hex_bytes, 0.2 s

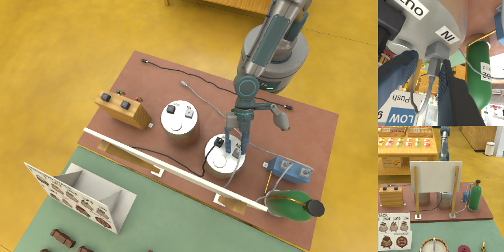R 136 725 156, 0 72 -70, 100 -4 -4, 38. Base. Camera 980, -8 94 33, 100 9 0

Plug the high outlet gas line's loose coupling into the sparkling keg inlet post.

80181F7CD800800800951800800800
